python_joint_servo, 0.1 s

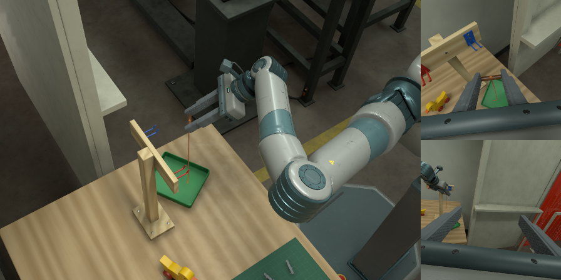R joints 75 33 -25 142 -106 74 35, 462 -19 1356, 47 87 -18, 88 -46 10, 128. L joints 34 110 -25 140 -118 87 95, 415 607 1148, 44 57 -69, 79 -61 -1, 44. Torso joints 713. Camera -194 1107 2175, 42 -40 -82, -64 -77 5
right.servo_j([1.307, 0.570, -0.437, 2.486, -1.858, 1.297, 0.611])
right.gripper.move(0.128)
left.servo_j([0.589, 1.922, -0.439, 2.449, -2.056, 1.517, 1.666])
left.gripper.move(0.044)
torso.move(0.713)

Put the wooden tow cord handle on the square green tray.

left.servo_j([0.605, 1.926, -0.483, 2.456, -2.077, 1.489, 1.677])
left.gripper.move(0.040)
